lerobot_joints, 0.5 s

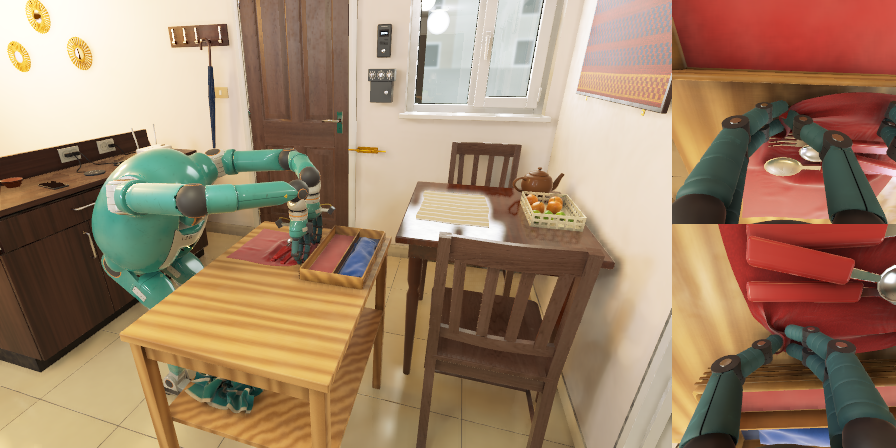R joints 126 45 -87 71 101 -84 -37, 618 -79 777, -1 0 -100, 0 100 0, 3, tips 0 -10 145, 12 9 147, -12 10 146. L joints 121 44 -77 75 -88 89 -33, 614 63 783, 4 0 -100, -1 -100 0, 0, tips 0 8 146, 12 -4 148, -12 -6 146. Torso joints 291. Base. Camera 1073 -1063 1356, -29 87 -39, 95 31 -1
{"right_j1.pos": 126.0, "right_j2.pos": 44.9, "right_j3.pos": -86.7, "right_j4.pos": 71.3, "right_j5.pos": 100.8, "right_j6.pos": -84.5, "right_j7.pos": -37.2, "right_grip.pos": 2, "right_thumb_x.pos": 0.0, "right_thumb_y.pos": -10.2, "right_thumb_z.pos": 145.4, "right_index_x.pos": 11.5, "right_index_y.pos": 9.4, "right_index_z.pos": 146.6, "right_middle_x.pos": -11.5, "right_middle_y.pos": 9.5, "right_middle_z.pos": 146.2, "left_j1.pos": 121.4, "left_j2.pos": 43.8, "left_j3.pos": -76.6, "left_j4.pos": 74.8, "left_j5.pos": -88.2, "left_j6.pos": 88.9, "left_j7.pos": -32.7, "left_grip.pos": 0, "left_thumb_x.pos": 0.0, "left_thumb_y.pos": 7.6, "left_thumb_z.pos": 146.2, "left_index_x.pos": 11.5, "left_index_y.pos": -3.6, "left_index_z.pos": 147.8, "left_middle_x.pos": -11.5, "left_middle_y.pos": -6.0, "left_middle_z.pos": 146.5, "t1.pos": 291.3, "forward.pos": 0.0, "left.pos": 0.0, "turn_left.pos": 0.0}

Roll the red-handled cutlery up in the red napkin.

{"right_j1.pos": 125.7, "right_j2.pos": 44.7, "right_j3.pos": -86.9, "right_j4.pos": 71.1, "right_j5.pos": 100.6, "right_j6.pos": -84.3, "right_j7.pos": -37.3, "right_grip.pos": 0, "right_thumb_x.pos": 0.0, "right_thumb_y.pos": -1.5, "right_thumb_z.pos": 145.6, "right_index_x.pos": 11.5, "right_index_y.pos": 0.5, "right_index_z.pos": 146.6, "right_middle_x.pos": -11.5, "right_middle_y.pos": 3.8, "right_middle_z.pos": 146.4, "left_j1.pos": 121.4, "left_j2.pos": 43.8, "left_j3.pos": -76.6, "left_j4.pos": 74.6, "left_j5.pos": -88.2, "left_j6.pos": 88.9, "left_j7.pos": -32.9, "left_grip.pos": 0, "left_thumb_x.pos": 0.0, "left_thumb_y.pos": -5.5, "left_thumb_z.pos": 140.2, "left_index_x.pos": 11.5, "left_index_y.pos": 7.9, "left_index_z.pos": 142.7, "left_middle_x.pos": -11.5, "left_middle_y.pos": 2.7, "left_middle_z.pos": 142.7, "t1.pos": 291.1, "forward.pos": 0.2, "left.pos": -0.2, "turn_left.pos": 0.0}
